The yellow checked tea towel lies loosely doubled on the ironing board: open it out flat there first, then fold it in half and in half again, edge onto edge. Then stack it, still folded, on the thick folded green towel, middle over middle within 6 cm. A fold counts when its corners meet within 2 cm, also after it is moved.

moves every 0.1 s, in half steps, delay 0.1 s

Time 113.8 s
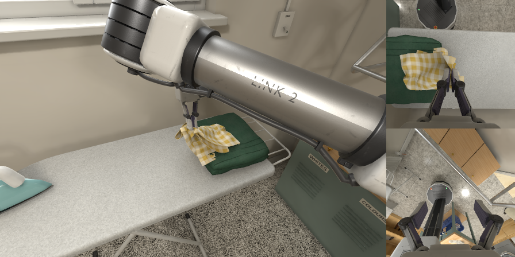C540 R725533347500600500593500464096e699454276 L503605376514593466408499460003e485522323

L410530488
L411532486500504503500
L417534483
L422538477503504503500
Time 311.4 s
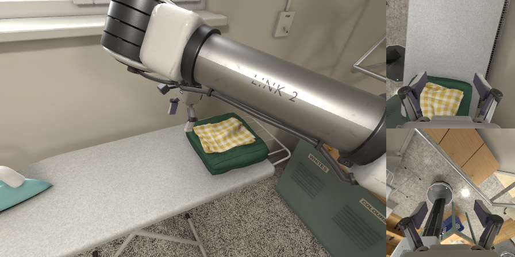C540 R725533347500600500593500464096e699454276 L492606382473594481446501584096e486520324

L477484496496498510500
L497494495
hold
hold
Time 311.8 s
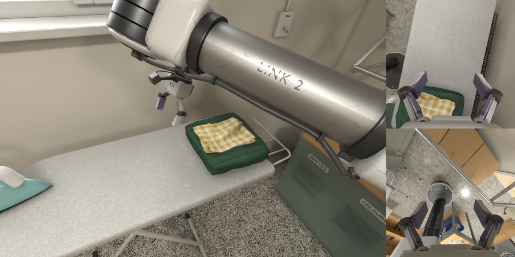C540 R725533347500600500593500464096e699454276 L484602382465591476444500583096e488517326

hold
hold
L500496494
L501496493
hold
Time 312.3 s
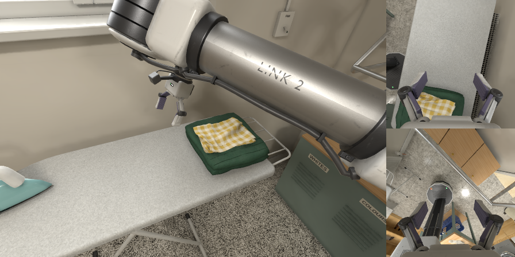C540 R725533347500600500593500464096e699454276 L484602382465591476444500583096e488517326

hold
hold
hold
hold
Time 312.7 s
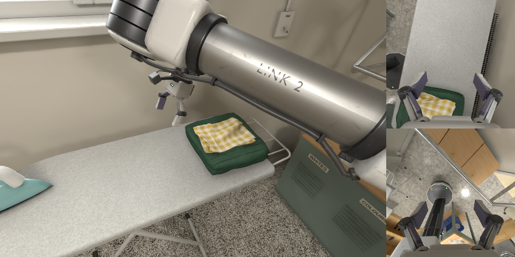C540 R725533347500600500593500464096e699454276 L484602382465591476444500583096e487517325

hold
hold
hold
hold
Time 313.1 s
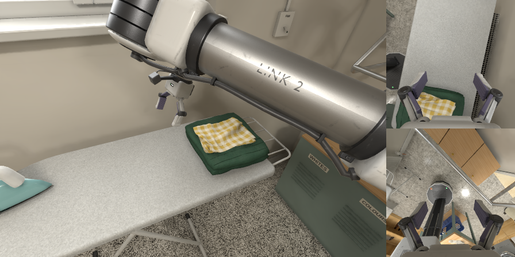C540 R725533347500600500593500464096e699454276 L484602382465591476444500583096e487517326

done
